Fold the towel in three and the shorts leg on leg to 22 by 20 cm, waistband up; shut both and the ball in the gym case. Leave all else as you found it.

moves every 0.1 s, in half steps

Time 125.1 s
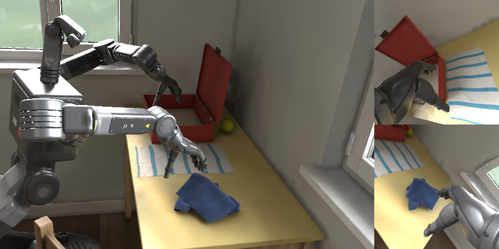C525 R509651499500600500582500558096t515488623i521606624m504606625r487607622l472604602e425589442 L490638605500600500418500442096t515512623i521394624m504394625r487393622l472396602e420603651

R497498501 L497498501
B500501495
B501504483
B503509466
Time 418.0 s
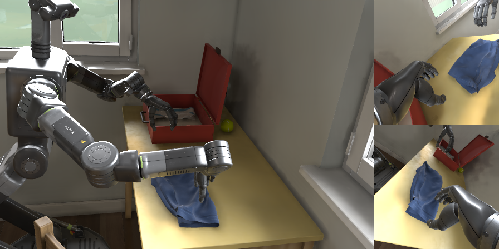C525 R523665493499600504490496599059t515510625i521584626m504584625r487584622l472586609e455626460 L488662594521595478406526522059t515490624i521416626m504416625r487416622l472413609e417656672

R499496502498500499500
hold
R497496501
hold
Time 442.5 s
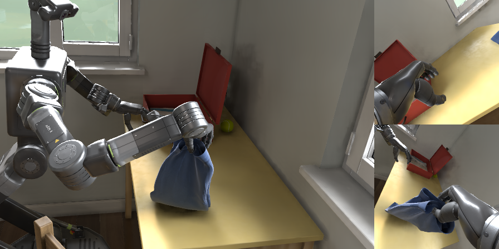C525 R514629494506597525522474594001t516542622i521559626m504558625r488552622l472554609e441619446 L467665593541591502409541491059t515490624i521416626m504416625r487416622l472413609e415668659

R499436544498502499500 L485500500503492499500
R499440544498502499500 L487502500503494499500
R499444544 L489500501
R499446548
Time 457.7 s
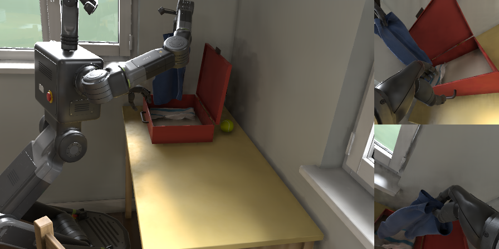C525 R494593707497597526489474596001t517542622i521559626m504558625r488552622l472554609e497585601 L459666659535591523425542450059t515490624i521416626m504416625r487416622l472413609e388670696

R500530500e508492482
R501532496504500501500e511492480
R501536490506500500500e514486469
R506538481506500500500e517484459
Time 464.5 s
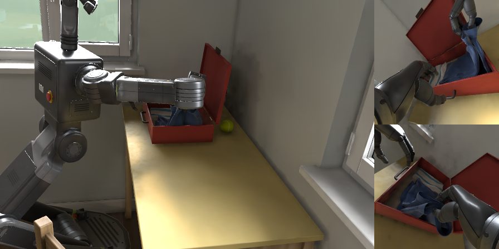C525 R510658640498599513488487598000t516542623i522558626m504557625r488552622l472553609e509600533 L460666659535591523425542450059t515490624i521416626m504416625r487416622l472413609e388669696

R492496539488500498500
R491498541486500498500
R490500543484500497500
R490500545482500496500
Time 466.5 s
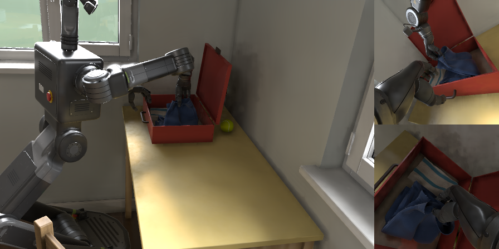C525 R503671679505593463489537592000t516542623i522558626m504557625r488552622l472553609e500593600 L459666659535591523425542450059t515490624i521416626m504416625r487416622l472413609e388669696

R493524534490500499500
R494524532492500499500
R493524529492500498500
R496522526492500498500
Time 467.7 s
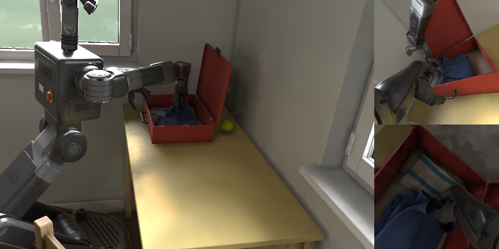C525 R501683691506587451490549586000t516542623i522558626m504557625r488552622l472553609e483613621 L459666659536591523425542450059t515490624i521416626m504416625r487416622l472413609e388670696

Re494510504
hold
hold
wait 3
R501496496
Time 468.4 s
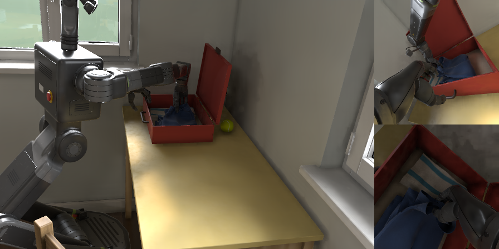C525 R501683691507587451490550586000t516542623i522558626m504557625r488552622l472553609e483614621 L459666659535591523425542450059t515490624i521416626m504416625r487416622l472413609e388669696

hold
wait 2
R500498494499500502500
R501498490t501514494i498488495m501495498r500501500l500502500
R502498488t500498500i499499498m500503500r500509500l499508501e514504490
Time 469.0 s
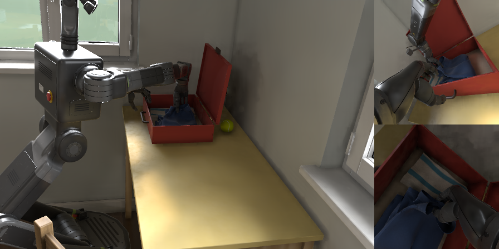C525 R502683690506587450490550586001t516542623i522558626m504557625r488552622l472553609e484614621 L459666659536591523425542450059t515490624i521416626m504416625r487416622l472413609e388669696

R499494489t499493501i499501499m500502500r500508500l500507500e514504488
R499494489t499486502i500507500m500507500r500508499l500509500e514504490
R501492492t499490502i500504500m500503500r500503500l501505500e509502490
R500494494t499490501i500507500m500506500r500507500l500509500e506504494
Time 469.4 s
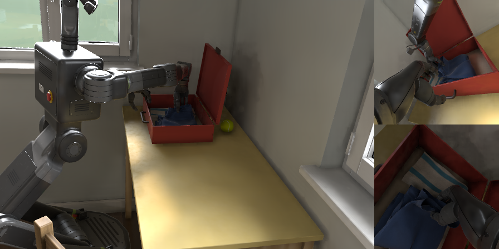C525 R502683689506587450490550586018t515531624i521563626m504563625r487561621l472563609e487614618 L459666659535591523425542450059t515490624i521416626m504416625r487416622l472413609e388670696

R502494494t500498500i500501500m500502500r500504500l500504500e504504495
R499496496t500495500i500506500m500506500r500508500l500507500
Rt500491500i500510500m500510500r500511500l501511500
Rt500490500i500510500m500510500r500510500
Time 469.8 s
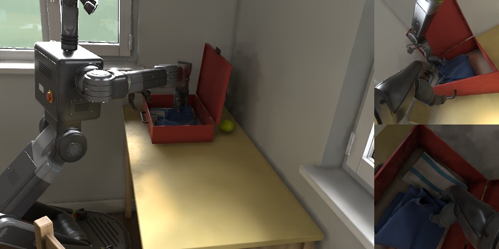C525 R502682688506587450490550586032t515524625i521571626m504570625r487571622l472573610e487614618 L459666659536591523425542450059t515490624i521416626m504416625r487416622l472413609e388669696

R499498497r500506500
Rl500502500
hold
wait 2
R497496501502500501500
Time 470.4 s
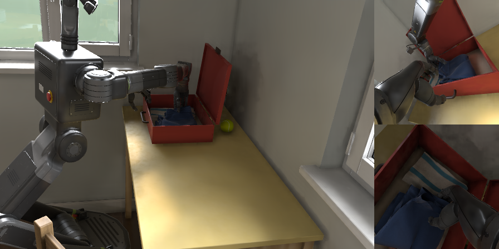C525 R502682688506587450490550586044t515517625i521577626m504577625r487577622l473579610e487614618 L459666659535591523425542450059t515490624i521416626m504416625r487416622l472413609e388670696

R498494506504500501500
R495492517508500501500e494512504
R493492527514500502500
R489492534520500502500
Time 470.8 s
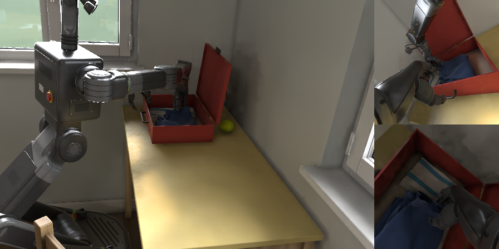C525 R501681693505590456489544589045t515517625i521577626m504577625r487577622l473579610e486616618 L459666659535591523425542450059t515490624i521416626m504416625r487416622l472413609e388669696

R493488534522500503500
R493482523524500503500
R494472511524500503500
R497456503527500502500
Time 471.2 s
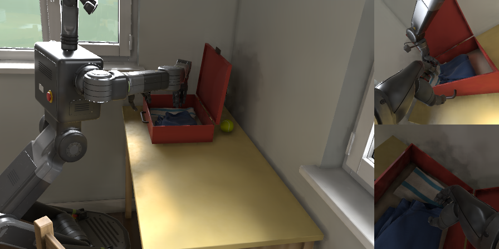C525 R500678698503596471488529595045t515517625i521577626m504577625r487577622l473579610e490615614 L459666659536591523425542450059t515490624i521416626m504416625r487416622l472413609e388669696

R496444499527500502500e547472452
R495442496526500504500e542472448
R494444492524500503500t500498500i500502500m500502500r500502500l500502500e537474455
R497444484522500503500e534460452
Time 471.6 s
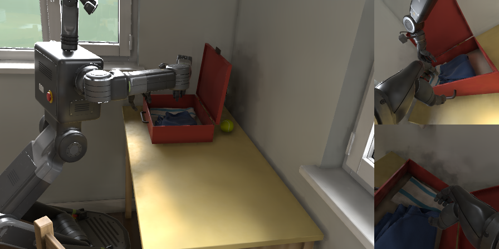C525 R499667698502599489488511599046t515516625i521578626m504578625r487578622l473580610e499610604 L459666659536591523425542450059t515490624i521416626m504416625r487416622l472413609e388670696

R500446473520500502500r500502500e527416448
R505446459518502504500t500496500i500503500m500503500r500504500l500503500e518390445
R508448448516504503500t500498500i500502500m500502500r500502500l500502500e511392439
R509450440516506503500t500495500i500505500m500505500r500505500l500505500e509412432
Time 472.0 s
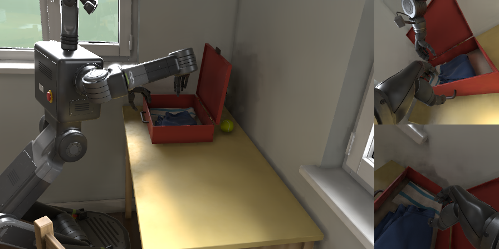C525 R500657691500600501489499599052t515513625i521580626m504580625r487581622l472583610e503591593 L459666659536591523425542450059t515490624i521416626m504416625r487416622l472413609e388669696

R509456438514506502500t500498500i500502500m500502500r500502500l500502500e507430431
R511462439514504502500t500494500i500506500m500506500r500506500l500505500e506444428
R511468440512504502500t500498500i500502500m500502500r500502500l500501500e503452432
R510474442510504501500t500495500i500505500m500505500r500505500l500504499e504466436
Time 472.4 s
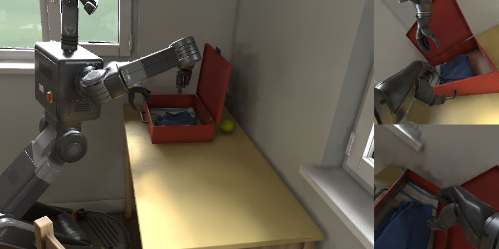C525 R502650679499599511493489599062t515509625i521585626m504585625r487586622l472588609e504578578 L460666659536591523425542450059t515490624i521416626m504416625r487416622l472413609e388670696

R508480444508504501500i500502500m500503500r500502500e502474440
R509484444508504501500t500495500i500505500m500505500r500504500l500504499e502480440
R509484444508504501500i500503500m500503500e500482441
R511484445508506501500t501496500i500504500m500504500r500504500l500503499e499484439
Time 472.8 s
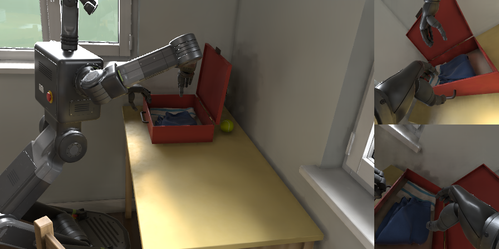C525 R504647668499599517496483598072t515504625i521590626m504590625r487590622l472592608e504573566 L459666659535591523425542450059t515490624i521416626m504416625r487416622l472413609e388670696

R512486443508506501500t501496500i500503500r500504500e497486436
R513486441508506501500i500503500m500503500l500503499
R511488439506506500500t500496500i500503500m500503500r500503500l500503499
R511488439506506500500
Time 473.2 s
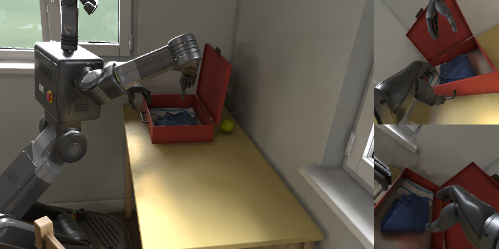C525 R507644656500597523500477597080t515499625i521594626m504594625r487595622l472596607e503571553 L460666659535591523425542450059t515490624i521416626m504416625r487416622l472413609e388670696

R511488439506506502500t500497500i500503500m500503500r500503500l500502499
R513490441504506501500l500502499
R513492441503506499500t500498500i499502500m500503500r500503500l500502499
R511494445503506499500
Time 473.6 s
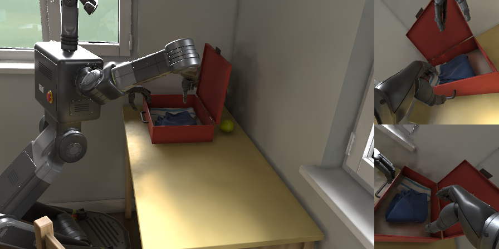C525 R510643644501597526505474596086t515496625i521597626m504597625r487598622l472596607e502571539 L460666659535591523425542450059t515490624i521416626m504416625r487416622l472413609e388670696

R508494450t500499500i500501500l500503499
R508496454502504501500
R509496459502504501500t500499500i500501500m500501500r500501500l500503499
R510496463500504500500e492524453
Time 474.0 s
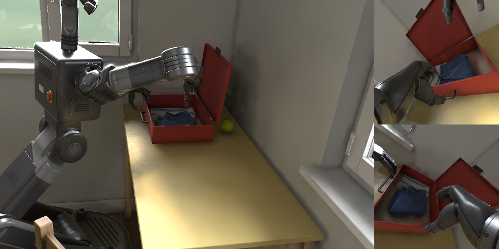C525 R512642635502596528508472596089t515495625i521598626m503598625r487599622l472599605e499575528 L459666659535591523425542450059t515490624i521416626m504416625r487416622l472413609e388670696

R507496466500504500500i500501500e494528460
R505498472500504500500e494524465
R503498478e494518473
R502498488e496510486
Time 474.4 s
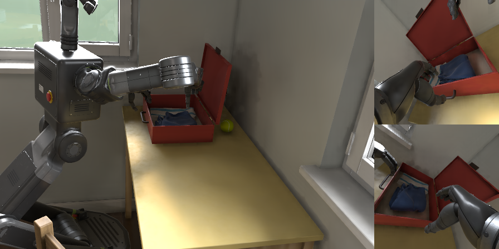C525 R513642630502596528510472595090t515495625i521599626m503599625r487599622l473598606e498579521 L459666659535591523425542450059t515490624i521416626m504416625r487416622l472413609e388669696

Re498504493
hold
hold
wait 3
R497498503
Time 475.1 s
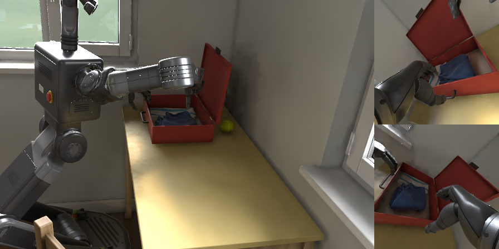C525 R514642630502596528510472596090t515495625i521599626m503599625r487599622l473598606e498580520 L459666659535591523425542450059t515490624i521416626m504416625r487416622l472413609e388670696

hold
R497498503
hold
hold
hold
